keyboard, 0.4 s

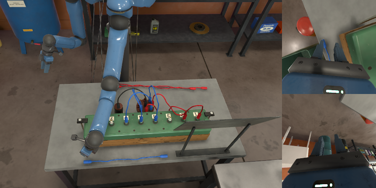R -611 1103 1042, -33 91 -27, 64 0 -77, 36. L -242 1120 467, -35 93 13, 41 2 91, 36. Base. Camera 2038, 4 79 61, 100 -5 0

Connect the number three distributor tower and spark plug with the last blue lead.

L> d1 f26 s12 i4 q24 j12
